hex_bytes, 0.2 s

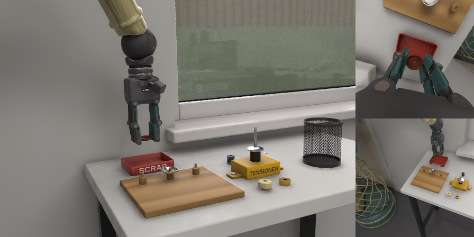R -91 201 892, 2 100 -1, -91 1 -41, 36. Base. Camera 1222, -1 18 98, 100 4 0

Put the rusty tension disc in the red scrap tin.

80E803939818807810B7C800800800
